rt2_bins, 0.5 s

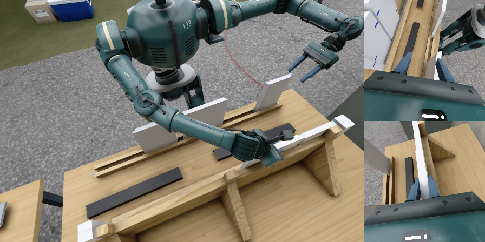R 579 186 257, 0 75 -66, 100 0 -1, 19. L 355 447 308, 1 -71 -70, -100 0 -1, 62. Base. Camera 716 -162 803, -56 14 -82, 36 93 -8

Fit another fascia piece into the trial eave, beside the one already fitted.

0 127 138 114 129 127 128 254 128 128 128 128 128 128 111 128 128 128
